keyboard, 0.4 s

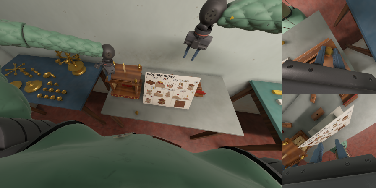R 280 359 468, 0 100 0, 85 0 -52, 36. L -257 565 488, -24 95 -18, -59 0 81, 23. Base. Head 9 59. Camera 1589, 0 86 51, 100 0 0

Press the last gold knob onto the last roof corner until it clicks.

L> d1 r3 w2 x22
